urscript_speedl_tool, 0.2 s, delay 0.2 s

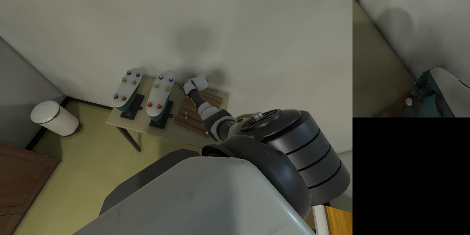R 96 767 621, 0 100 0, -14 0 99, 11, tips 17 28 106, 17 65 107, 7 43 74, -10 40 66, -22 39 60. Base. Head -33 61. Camera 785, 0 88 48, 100 0 0

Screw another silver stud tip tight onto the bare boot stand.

speedl(in_tool([-0.001, -0.003, 0.018, 0.00, 0.00, 0.00]), a=5)
rq_move(225)
set_thumb([0.000, 0.000, 0.000])
set_index([0.000, 0.000, 0.000])
set_middle([0.000, 0.000, 0.000])
set_ring([0.000, 0.000, 0.000])
set_little([0.000, 0.000, 0.000])
set_base([0.000, 0.000, 0.00])
set_head([0.00, 0.00])
